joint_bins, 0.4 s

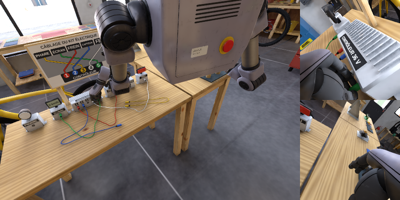R joints -12 26 133 18 -82 18, 398 -331 214, 0 2 -100, 100 0 0, 96, tips 15 -12 123, 26 106 124, 5 106 125, -16 106 122, -40 102 103. L joints 28 3 51 -33 -88 107, 516 406 48, 1 0 -100, 25 -97 0, 6, tips 14 -37 124, 21 -59 125, 5 -57 125, -12 -43 55, -28 -40 51. Torso joints 619. Base. Camera -389 276 672, 74 -23 -63, -35 -94 -7

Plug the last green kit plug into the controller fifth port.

128 128 128 128 128 128 255 128 128 128 128 128 128 128 128 128 128 128 128 128 128 128 130 128 126 128 128 128 0 128 126 127 128 130 127 128 129 127 128 128 128 128 128 128 128 128 128 128
